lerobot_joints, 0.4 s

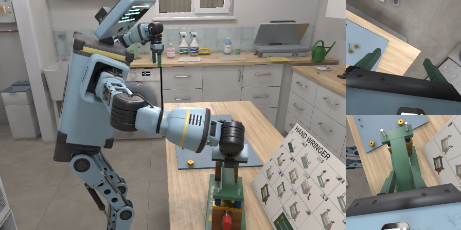R joints 83 93 -78 70 -47 77 -92, 381 -622 164, 29 52 -80, 87 -49 0, 40. L joints 122 63 -79 117 -73 108 -122, 388 304 335, 0 1 -100, 0 100 1, 110. Torso joints 472. Base. Camera -57 -1338 689, 29 88 -38, 95 -32 -1
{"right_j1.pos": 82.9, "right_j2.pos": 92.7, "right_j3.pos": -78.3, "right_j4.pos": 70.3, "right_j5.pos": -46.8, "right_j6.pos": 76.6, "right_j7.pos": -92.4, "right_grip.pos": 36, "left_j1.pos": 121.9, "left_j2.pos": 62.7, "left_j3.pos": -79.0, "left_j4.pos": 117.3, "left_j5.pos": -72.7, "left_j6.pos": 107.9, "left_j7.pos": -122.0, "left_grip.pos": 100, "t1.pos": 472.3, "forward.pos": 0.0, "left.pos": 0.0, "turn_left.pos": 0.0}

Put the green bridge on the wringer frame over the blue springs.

{"right_j1.pos": 82.8, "right_j2.pos": 92.7, "right_j3.pos": -78.2, "right_j4.pos": 70.6, "right_j5.pos": -47.2, "right_j6.pos": 76.2, "right_j7.pos": -92.3, "right_grip.pos": 48, "left_j1.pos": 121.9, "left_j2.pos": 62.6, "left_j3.pos": -79.0, "left_j4.pos": 117.3, "left_j5.pos": -72.7, "left_j6.pos": 107.9, "left_j7.pos": -122.0, "left_grip.pos": 100, "t1.pos": 472.4, "forward.pos": 0.0, "left.pos": 0.1, "turn_left.pos": 0.0}
